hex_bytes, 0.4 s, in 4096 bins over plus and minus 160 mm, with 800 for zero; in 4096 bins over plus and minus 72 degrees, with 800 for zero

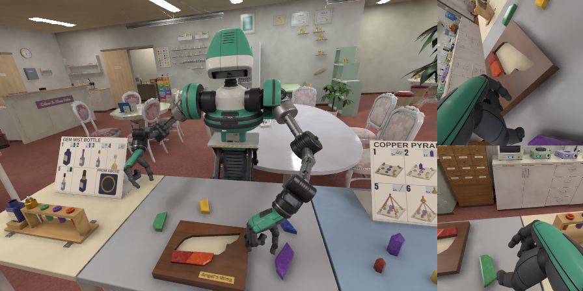R -325 414 673, 46 81 -35, -60 0 -80, 29, tips 15 17 124, 15 77 126, 6 44 74, -10 40 66, -22 40 59. L 92 518 427, -5 96 -29, 98 0 -17, 34, tips 15 -13 124, 15 -81 126, 6 -43 74, -10 -40 66, -21 -39 60. Base. Camera 579, -3 38 92, 100 7 0

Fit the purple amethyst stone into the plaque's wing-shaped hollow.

800800800800800800B2480080080080080080080080080080080080080080080086B9DD80189B71C98AA3F800800800800800800800800800800800800800800800800800800
